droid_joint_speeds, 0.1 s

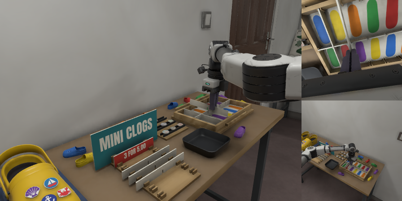R joints -3 83 85 76 -80 -92 -50, 751 -349 62, 4 -2 -100, -38 -93 0, 2. Torso joints 630. Base. Camera 632 492 385, 40 -85 -33, -91 -41 -3

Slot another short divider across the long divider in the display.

[-0.01, -0.02, 0.01, 0.02, 0.01, 0.01, -0.01, 1.00, 0.000, 0.000, 0.000, 0.00]
